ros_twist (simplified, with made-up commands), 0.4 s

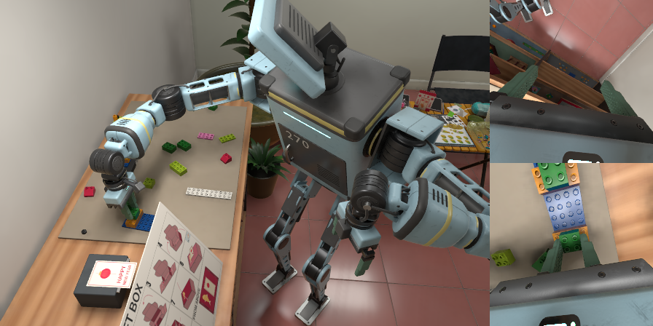R 604 -297 58, -8 12 -99, 83 55 0, 30. L 339 297 205, 0 -1 -100, 49 87 0, 110. Base. Camera 883 476 963, -52 -51 -68, -71 70 1

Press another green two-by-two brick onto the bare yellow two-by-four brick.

right_twist: {linear: {x: 0.000, y: 0.000, z: 0.012}, angular: {x: 0.00, y: 0.00, z: 0.00}}
right_gripper: {position: 0.020}
left_twist: {linear: {x: 0.000, y: 0.000, z: 0.000}, angular: {x: 0.00, y: 0.00, z: 0.00}}
left_gripper: {position: 0.110}
cmd_vel: {linear: {x: 0.000, y: 0.000}, angular: {z: 0.000}}
